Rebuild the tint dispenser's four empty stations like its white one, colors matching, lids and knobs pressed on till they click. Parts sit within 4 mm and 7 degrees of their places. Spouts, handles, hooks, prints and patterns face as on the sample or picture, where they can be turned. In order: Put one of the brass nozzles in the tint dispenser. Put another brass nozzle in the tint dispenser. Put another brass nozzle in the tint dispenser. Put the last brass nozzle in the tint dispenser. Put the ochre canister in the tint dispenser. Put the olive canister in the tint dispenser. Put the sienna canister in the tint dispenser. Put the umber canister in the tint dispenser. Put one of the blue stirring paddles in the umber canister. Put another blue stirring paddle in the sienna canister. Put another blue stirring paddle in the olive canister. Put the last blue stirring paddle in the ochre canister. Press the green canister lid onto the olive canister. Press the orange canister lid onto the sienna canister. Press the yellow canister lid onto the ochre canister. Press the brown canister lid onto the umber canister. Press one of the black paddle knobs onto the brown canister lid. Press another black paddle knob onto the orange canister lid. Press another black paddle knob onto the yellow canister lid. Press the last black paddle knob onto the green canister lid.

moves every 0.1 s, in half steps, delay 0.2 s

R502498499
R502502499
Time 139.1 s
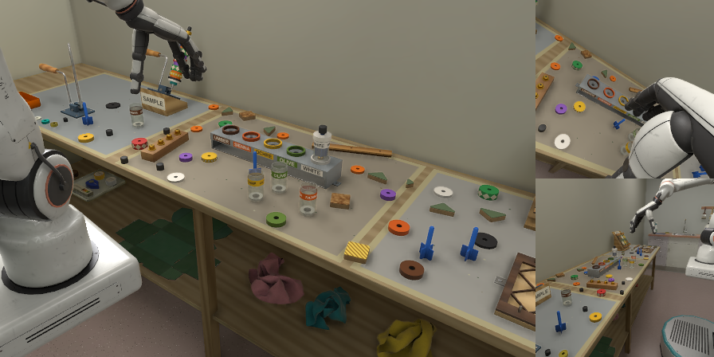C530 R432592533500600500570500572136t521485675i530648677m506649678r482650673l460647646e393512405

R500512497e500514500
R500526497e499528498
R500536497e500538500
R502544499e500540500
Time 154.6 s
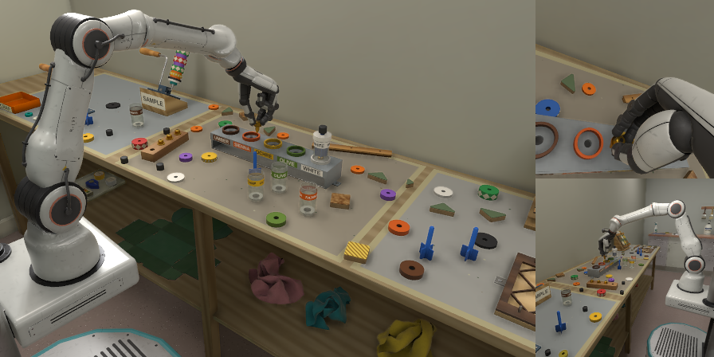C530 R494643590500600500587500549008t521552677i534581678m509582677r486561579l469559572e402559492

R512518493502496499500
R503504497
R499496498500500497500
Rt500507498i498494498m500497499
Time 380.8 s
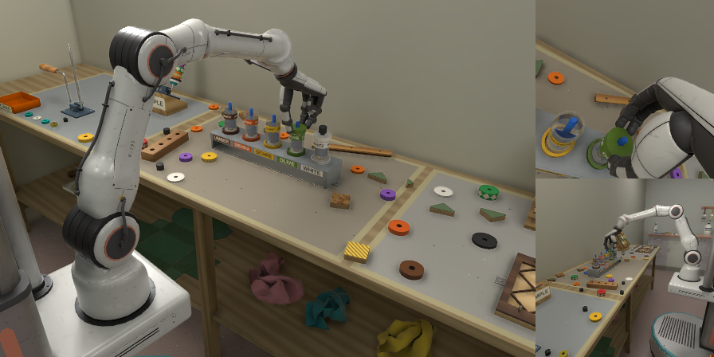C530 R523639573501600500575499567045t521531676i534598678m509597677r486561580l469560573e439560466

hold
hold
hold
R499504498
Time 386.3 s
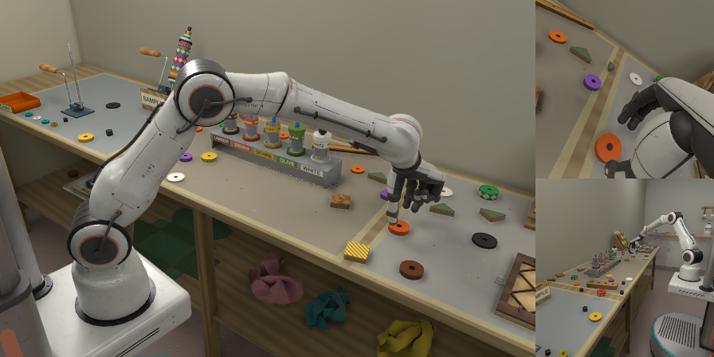C530 R586664492501600500570499571066t521523676i533610678m509610678r486557593l470555584e469570446

R496534501
R497536500
R497528500
R497520500
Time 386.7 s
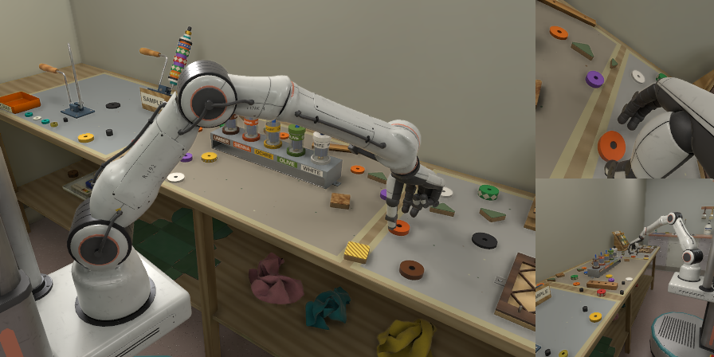C530 R586668492501600500570499571066t521523676i533610678m509610678r486557594l470555584e470571446

R497510500
hold
hold
hold
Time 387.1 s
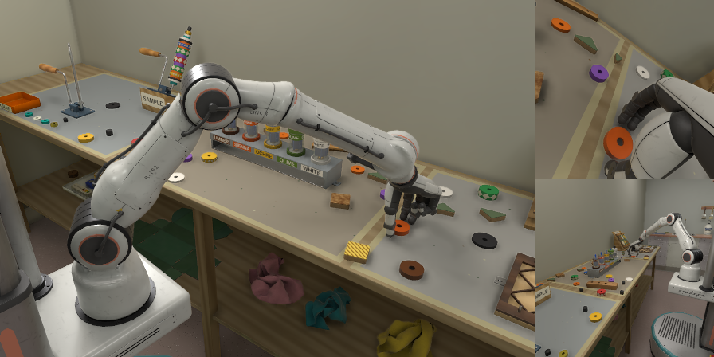C530 R586673492501600500570499571066t521523676i533610678m509610678r486557594l470555584e471572446

hold
hold
hold
R496498501
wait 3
R502496499t500506500i500495500m500495500
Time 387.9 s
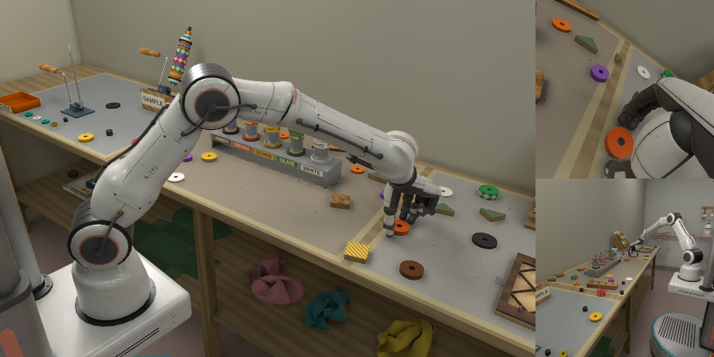C530 R585673492501600500570499571066t521523676i533610678m509610678r486557593l470555584e471572446

hold
R502498499i500495500
Rt500504500i500495500m500496500
Rt500503500i500495500m500496500
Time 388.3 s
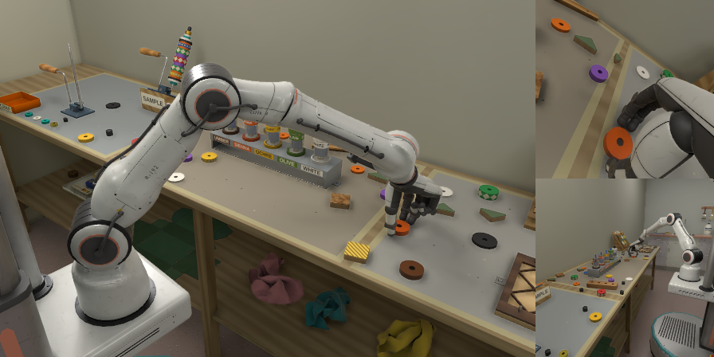C530 R586673492501600500570499571057t522528676i533605678m509606678r486557593l470555584e471572446

Rt500503500i500495500m500496500
Rt500504500i500495500m500496500
Rt500499500i500501500m500496500
Ri500501500m500496500
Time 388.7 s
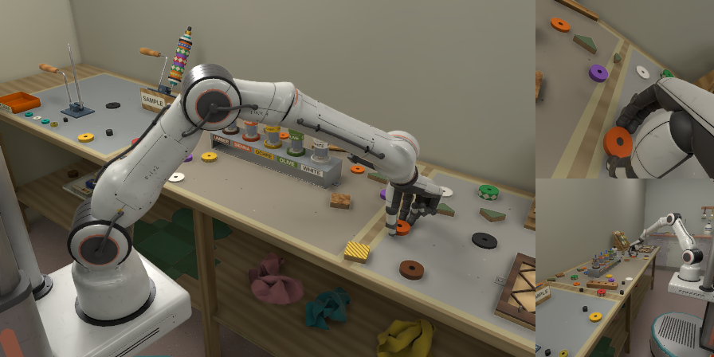C530 R586673492501600500570499571050t521530677i534601678m509601678r486557593l470555584e472572446

Rt500505499i500497499m500499499
Rt501513498i500492499m500497499r500500497l500501497
Rt501520496i499490498m500495498r500500496l501501496
Rm500493498r500500496
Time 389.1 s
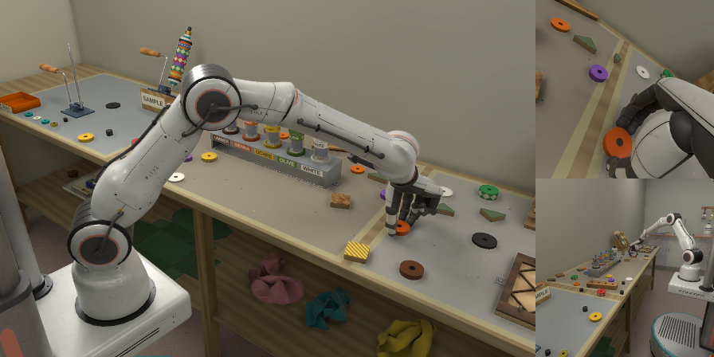C530 R586673492501600500570499571049t521530676i534600678m509600678r486557593l470555584e472572446

Ri498490498m500492498r500500496l501501496
Rt502517497r500500496
Rr499500496l500501497
Rr499501496l500501497
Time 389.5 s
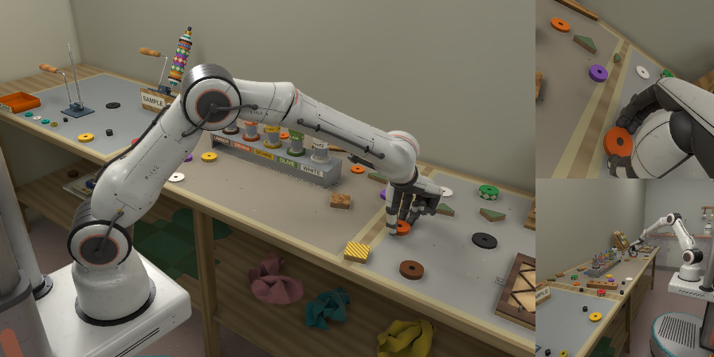C530 R586673492501600500570499571046t521532676i534599678m509599677r486557588l470557579e472572446

hold
Ri499490498r500501496l500501497
hold
R497494500r500501497l500501497
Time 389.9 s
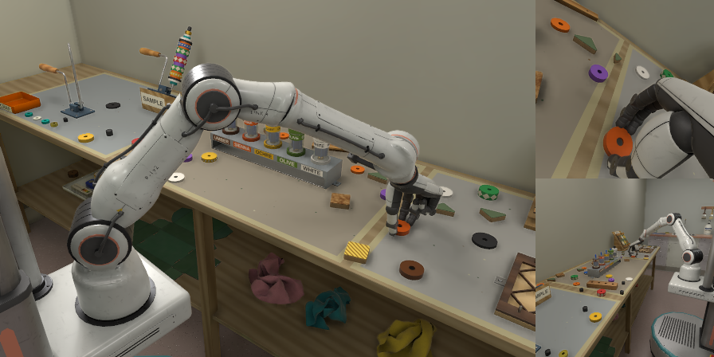C530 R586673492501600500570499571046t521532676i534599678m509599678r486558584l469558576e472572446

R496474501
R490450503500498500500r500502498
R471430515
R451422532500496500500t501514497i499492498m500494498r499502499
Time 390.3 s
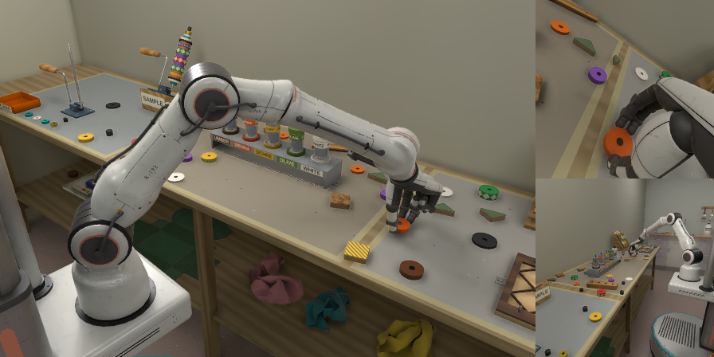C530 R586670492501600500570499572046t521532676i534599678m509599678r486559580l469559573e471571446

R431428545t500506499i500495500m500496500
R422444550498496501500t498490503i501504502m500503502r500497514l501496512
R448470534t499492504i501502502m500500503
R483490511t499495503i501499501m500499502
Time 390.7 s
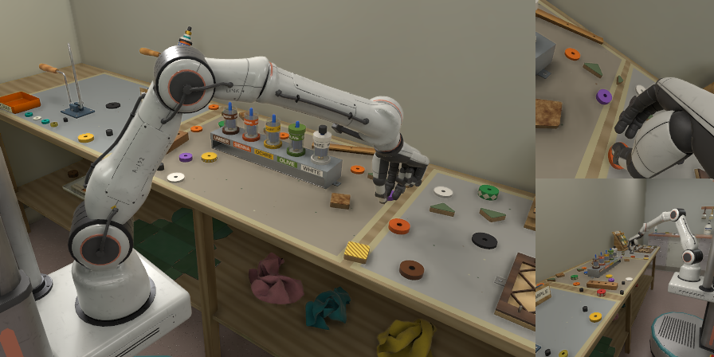C530 R576656498501600501569499573017t523551673i533587676m509590675r485561579l469559572e460564447

R499500498t500502501
Rt500505500i500496500m500495500r500500501
R497498500500500500500t500505500i500496500m500495500
R497498500t500505500i500496500m500495500
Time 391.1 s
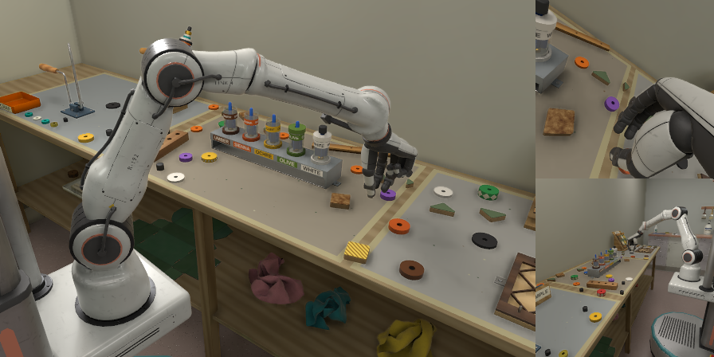C530 R570652503501600500568500574023t522545677i534587678m509590678r486557593l470555584e455561447

Rt500504500i500495500m500495500
Rt500504500i500496500m500495500
Rt500504500i500495500m500495500
Rt499504500i500495500m500495500
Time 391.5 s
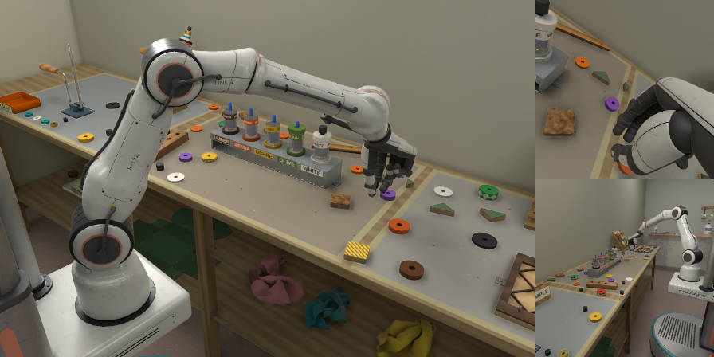C530 R570652503501600500568500574011t522550677i534582678m509583678r486557594l470555584e455561447

Rt499504500i500495500m500495500
Rt500499500i499500500m500501500
R502500496t500492500i500509500m500509500
R508504494t500486500i500516501m500515500
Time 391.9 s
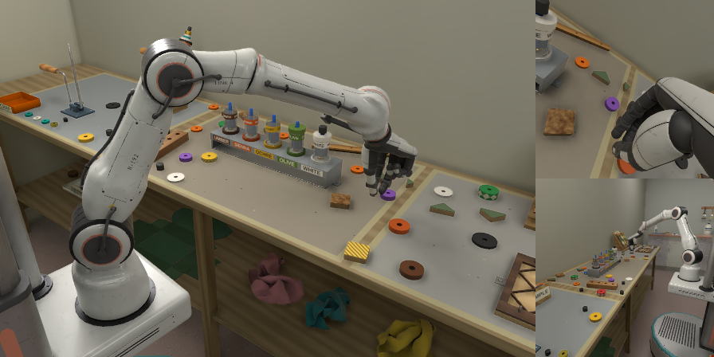C530 R570652503501600500568500574000t521555677i534576678m509577678r486557594l470555584e455561447

R511506491t500483500i500516500m500517500
R511508491t500482500i500518500m500517500
R511506491t500482500i500518500m500517500
R512506493t500486500i500515500m500514500
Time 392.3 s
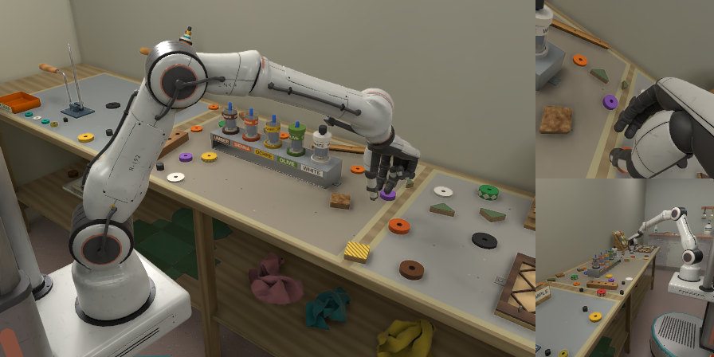C530 R572654501501600500568500574033t521539677i534592678m509594678r486557594l470555584e457562447

R511506494m500508500
R509506492
R511506491
R511506491
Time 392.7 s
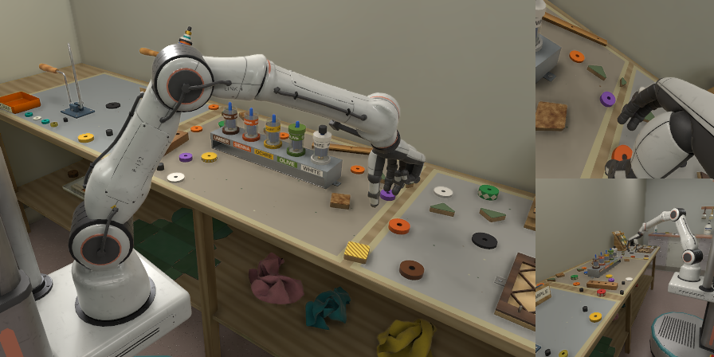C530 R574655500501600500568500574064t521524677i534609678m509610678r486557594l470555584e459563447

R511506491
R511506491
R511506491
R511506491
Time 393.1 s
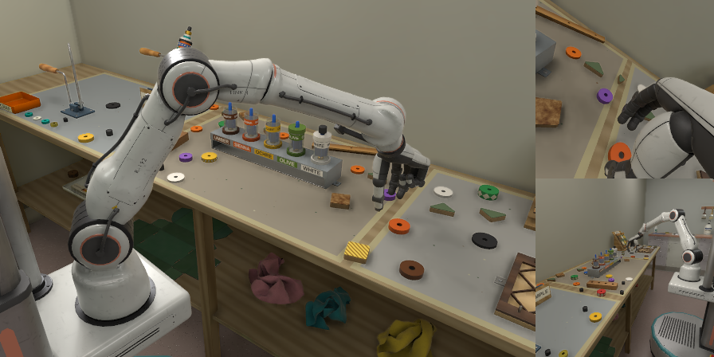C530 R577657498500600500568500574066t521523677i534610678m509610678r486557594l470555584e462565447

R511506491
R511506491
R511506491
R511506491
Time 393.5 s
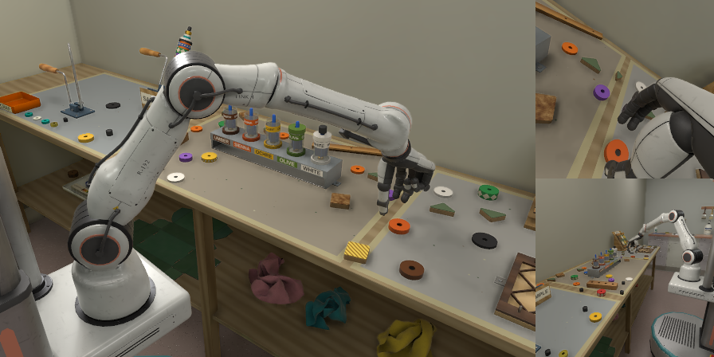C530 R580659497500600500568500574066t521523677i534610678m509610678r486557594l470555584e464567447

R512506493
R511506494
R509506492
R511506491
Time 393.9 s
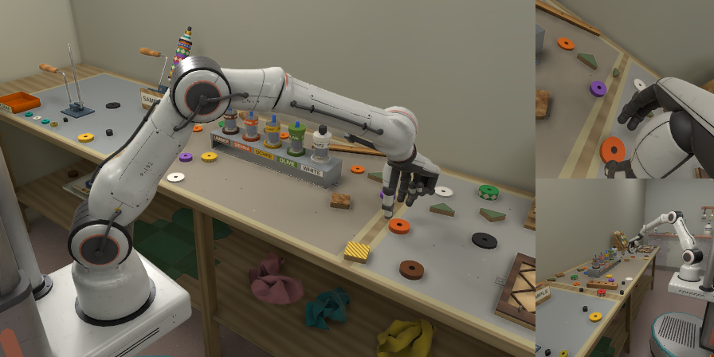C530 R583661495501600500568500574066t521523677i534610678m509610678r486557594l470555584e467568447

R511506491
R509506492
R506502495
hold
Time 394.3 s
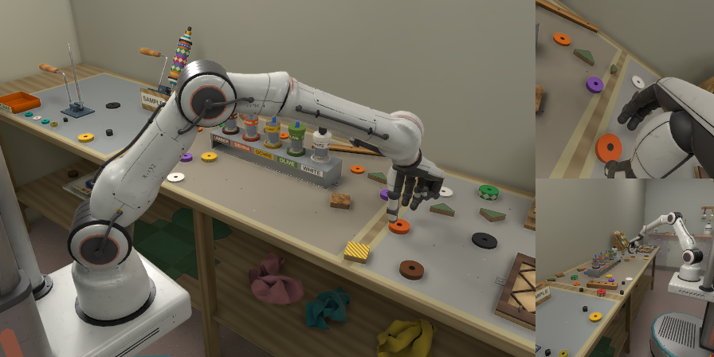C530 R586663493501600500568500574066t521523677i534610678m509610678r486557594l470555584e469570446

hold
hold
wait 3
R496516501
R494532502
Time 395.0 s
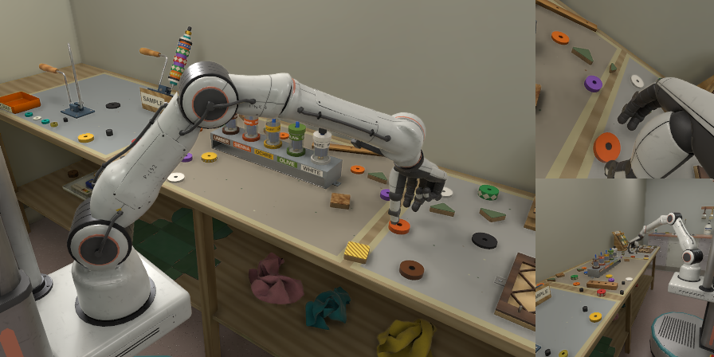C530 R587663493501600500568500574066t521523677i534610678m509610678r486557594l470555584e470571446

R494540502
R496534501
R497524500
R497514500
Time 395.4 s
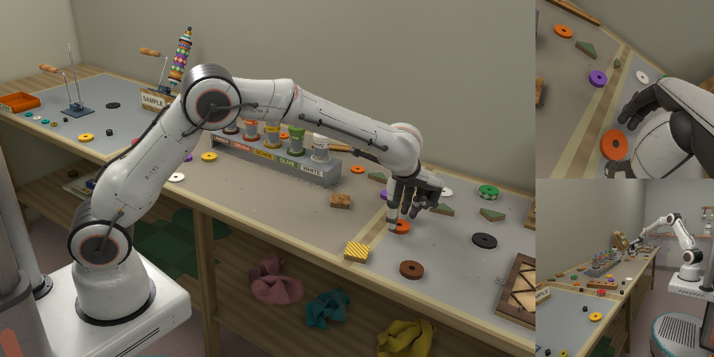C530 R586669493500600500568500574066t521523677i534610678m509610678r486557594l470555584e471572447

R497508500
hold
hold
Rt500504500i500497500m500497500
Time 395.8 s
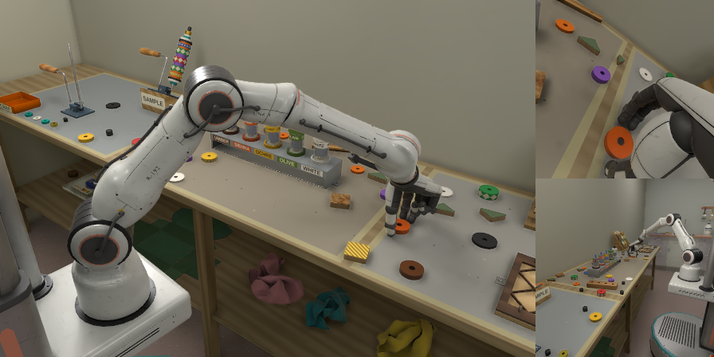C530 R586673493501600500568500574066t521523677i534610678m509610678r486557594l470555584e472573447

Rt500506500i500495500m500495500
Rt500506500i500495500m500495500
Rt500505500i500495500m500495500
Rt500504500i500495500m500495500
Rt500504500i500495500m500495500
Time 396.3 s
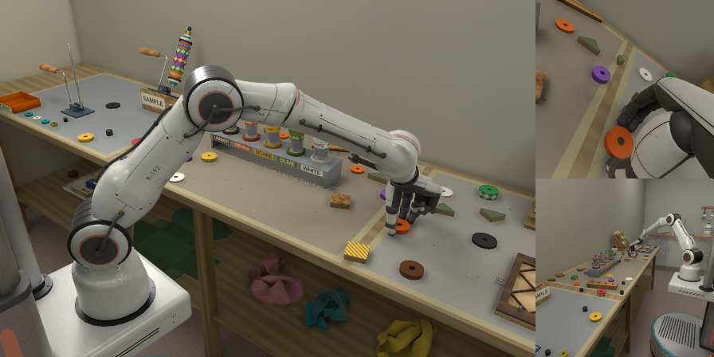C530 R586673493501600500568500574056t521528677i534605678m509605678r486557594l470555584e472573447

Rt500504500i500495500m500495500
Rt500500499i500499500m500495500
Rt500504499i500498499m500499499
Rt501511498i500496499m500497498r500500497l501501498
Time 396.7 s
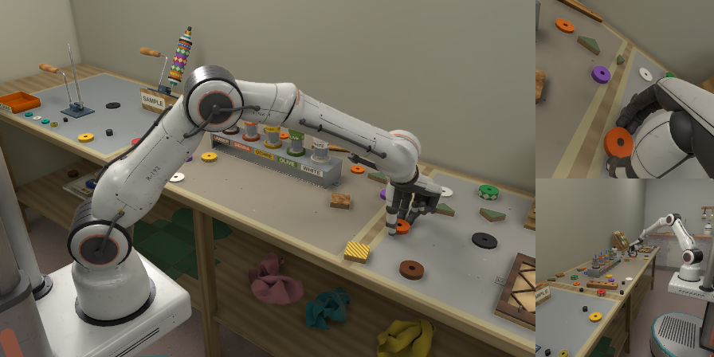C530 R586673493501600500568500574049t521529677i534600678m509599678r486557594l470555584e472573447

Rt501518497i499493499m500494498r500500496l501501496
Rt501519497i499492499m500492498r500500496
Ri499491498r500500496l501501496
Ri499490498r500500496l501501497
Rr500501496l501501497
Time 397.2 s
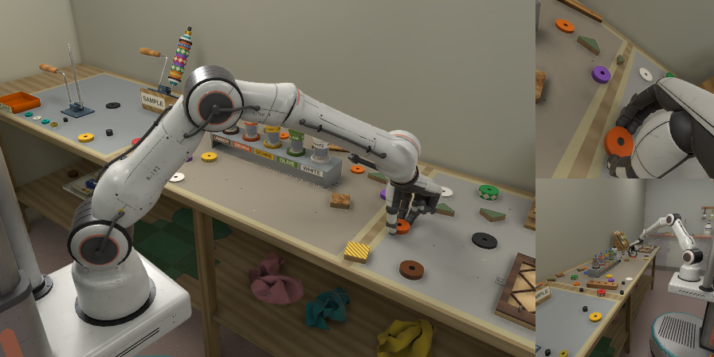C530 R586673493501600500568500574047t521532676i534600678m509599678r486557590l470556581e472573447

Rr500501496l500501497
hold
R500494500r500501496l500501497
R497476500
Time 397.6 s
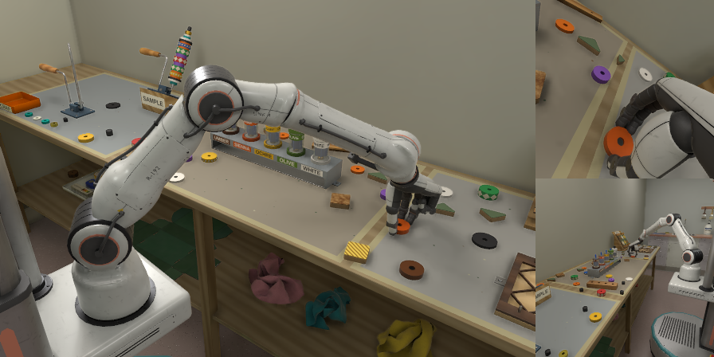C530 R586673493501600500568500574046t521532677i534599678m509599678r486558585l470558577e472573447

R494452502r499501497l500501497
R485426510502498499500
R471412518t502517497r499502498
R451414529500496500500
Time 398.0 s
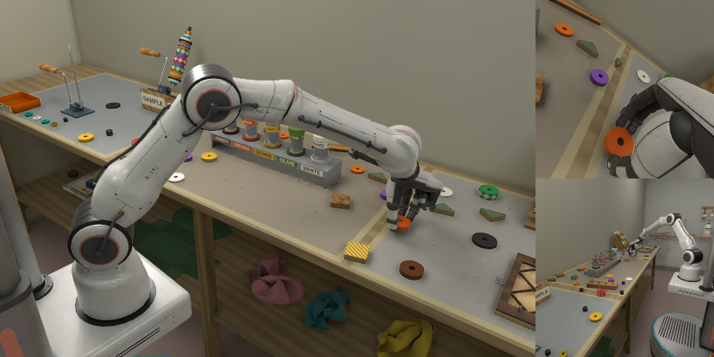C530 R586671493501600500568500574046t521532677i534599678m509599678r486559582l470559574e471571447

R435426540
R425442548498498501500
R417452554
R415466554500496503500
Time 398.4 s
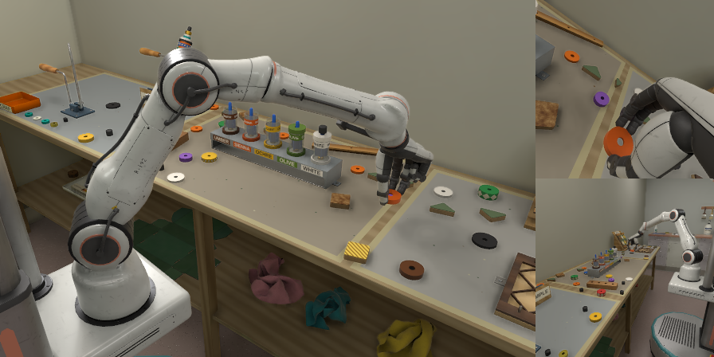C530 R576652500502600501566499575046t521532677i534599678m509599678r486560580l469559572e460564447

R412470556
R414474556
R416474558500496500500
R417474562
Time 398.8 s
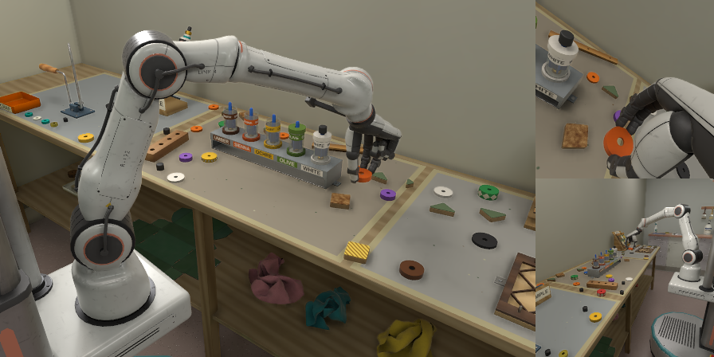C530 R561644510501600500565499576046t521532677i534599678m509599678r486560580l469559572e446557447

R419474563
R422474566501498502500
R423474567501496502500
R426474570
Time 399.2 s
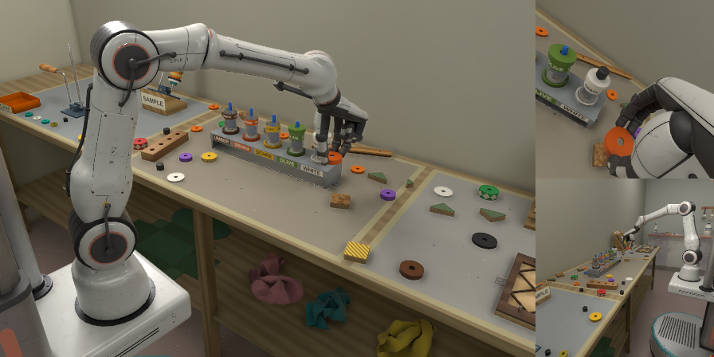C530 R540638525502600500564499577046t521532677i534599678m509599678r486560580l469559572e434553447

R428474573501496502500
R432474575
R434472577501498502500
R435472578501496502500
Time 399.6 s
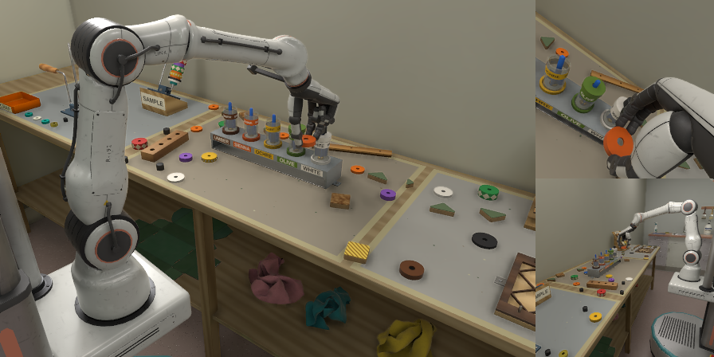C530 R526633539502600500562499578046t521532677i534599678m509599678r486560580l469559572e428552447

R439474580
R440476582501498502500
R443476585501498502500
R445474585501496502500
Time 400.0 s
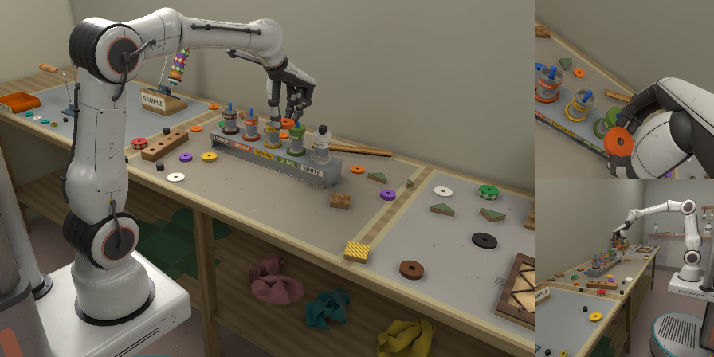C530 R510627559501600500560499580046t521532677i534599678m509599678r486560580l469559572e428553451

R447476587
R447482587
R448492586502498499500
R451510583502496499500
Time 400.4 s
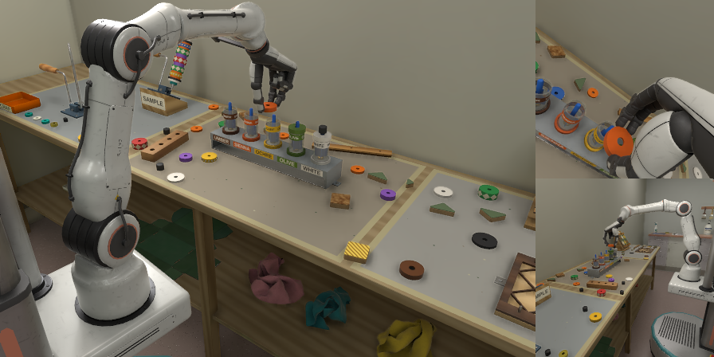C530 R500623576501600500559500581046t521532677i534599678m509599678r486560580l469559572e429555460

R457528571503496500500
R472540545
R488538517
R498522501
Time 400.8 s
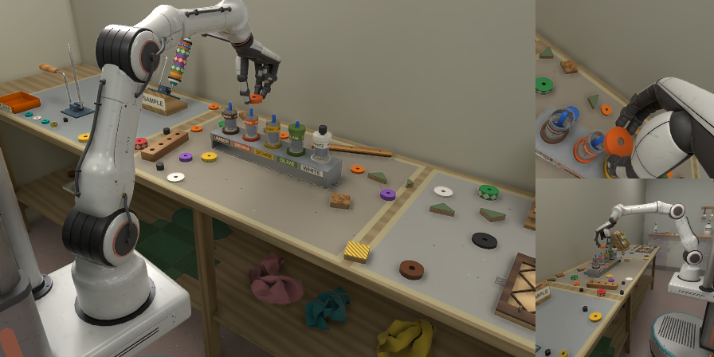C530 R489623595501600499558500582046t521532677i534599678m509599678r486560580l469559572e431560472

hold
hold
R500498497
hold
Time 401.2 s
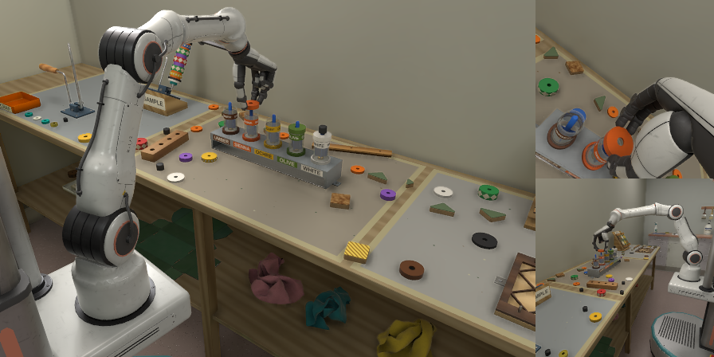C530 R486630599501600500557499582046t521532677i534599678m509599678r486560580l469559572e431561474

R502498496
R503498495
Rt503518497i498490498r500501499
hold
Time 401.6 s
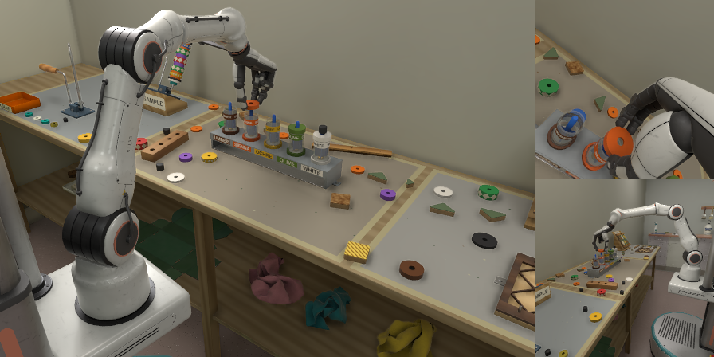C530 R486630599501600501557499582046t521532677i534599678m509599678r486560580l469559572e431561474

R500498497
hold
R499504496505500496500
R499516493517500489500
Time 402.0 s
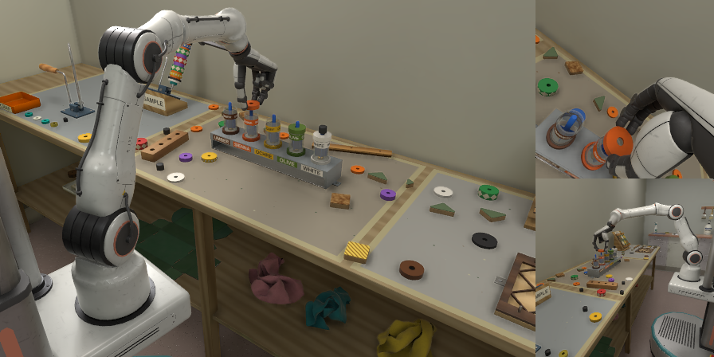C530 R486630599501600501557499582046t523532677i533600678m509599678r486561579l469559572e431561474

R495524491520500486500
R492522491514500491500t501517496
R495516494
R500512497502500499500
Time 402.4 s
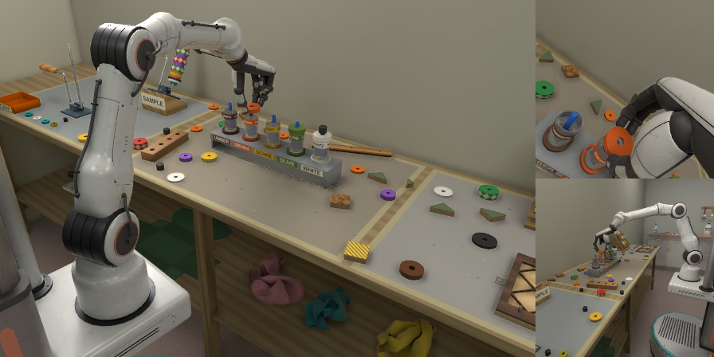C530 R486633599507599510557488581046t523532677i533600678m509599678r486561579l469559572e428558469

R502508499
R503504503
R505500503495500504500
R507502505486500509500
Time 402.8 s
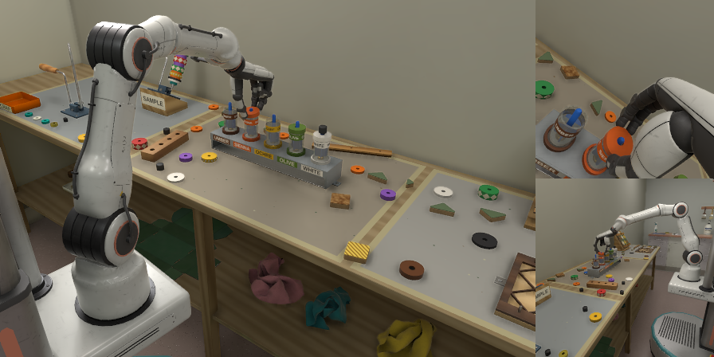C530 R486636599509599512557485581046t523532677i533600678m509599678r486561579l469559572e428558468

R505506503483500511500t500517497
R500512500488500510500
R497510497492500506500
R499508496
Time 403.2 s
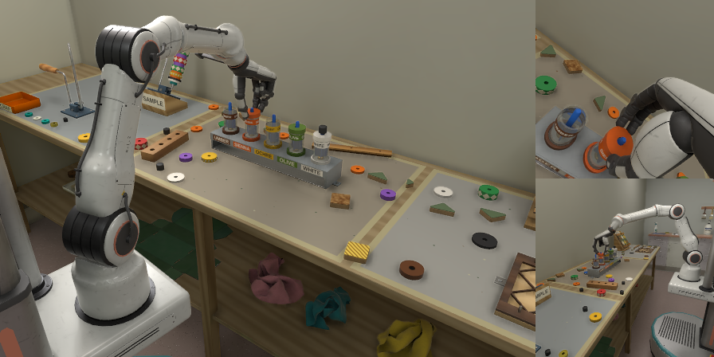C530 R487638600504600504557495582046t522532677i533600678m509599678r486561579l469559572e430561473

hold
hold
R499512496t502527493i499485496m500488496r500500501
R500514497t503535490i498481495m500484495
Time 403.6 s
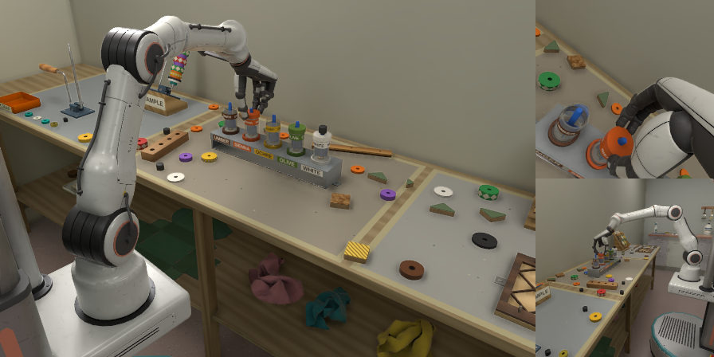C530 R487638600501600501557499582046t521532677i533600678m509599678r486561579l469559572e431562475

R500516497t503535490r500501500
R499518496t503536489i497481495m499483494
R499520496
R500524497
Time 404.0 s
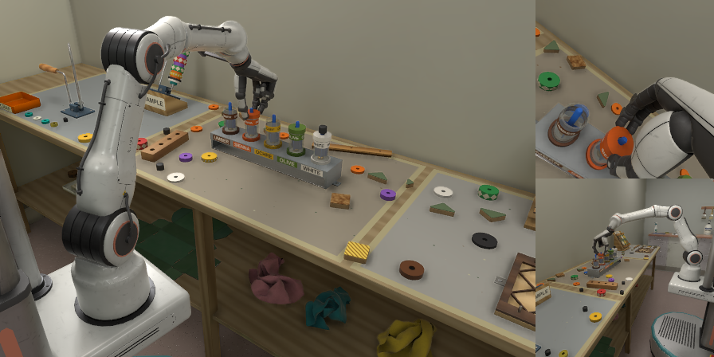C530 R487638600501600501557499582045t521532676i534599678m509598677r486561580l469559572e432562475

R502526496
R501528494
R500522497
R500524497
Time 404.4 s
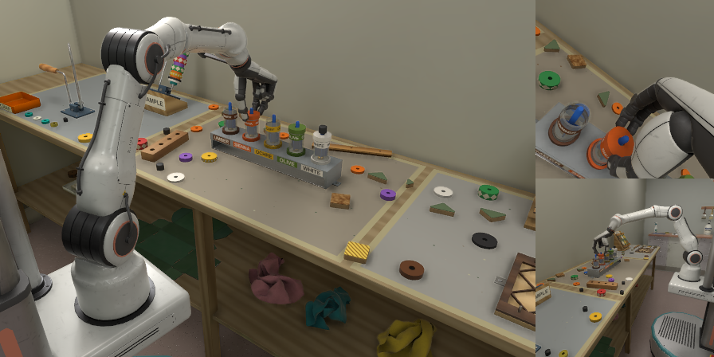C530 R487640600501600501557499582045t521532676i534598678m508597677r486561580l469559572e432562475

R500518497
R500510497
R500502497
R502496496
R502496496
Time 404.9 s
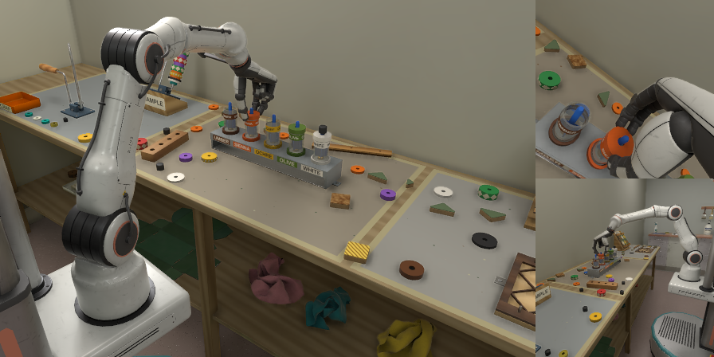C530 R486639600501600501557499582045t521532676i534598678m508597677r486561580l469559572e431562475

R500496497
hold
hold
hold
hold
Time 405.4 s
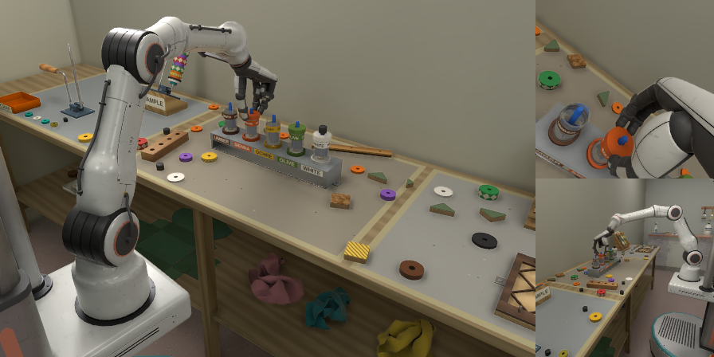C530 R487639600501600500557499582045t521532676i534598678m508597677r486561580l469559572e432562475

R500496497
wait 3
R500492497
R500488497
hold
R499496496
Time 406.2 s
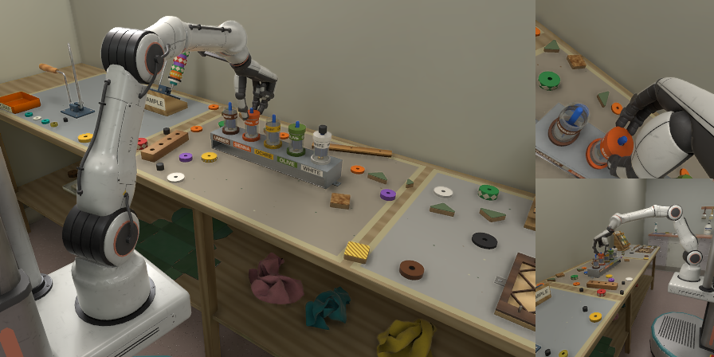C530 R487639600501600500557499582045t521532676i534598678m508597677r486561580l469559572e431562475

hold
hold
R500504497
R497510497
R497508497
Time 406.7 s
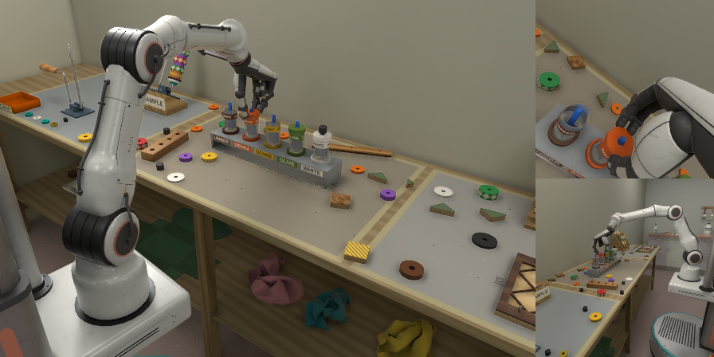C530 R487638600501600500557499582045t521532676i534598678m508597677r486561580l469559572e431562475

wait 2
Rt503528493i498486497m500487496
Rt501510498i499495499m500496499
Rt500499500i500501500m500501500
Rt500499500i500501500m500501500
Rt500499500i500502500m500502500
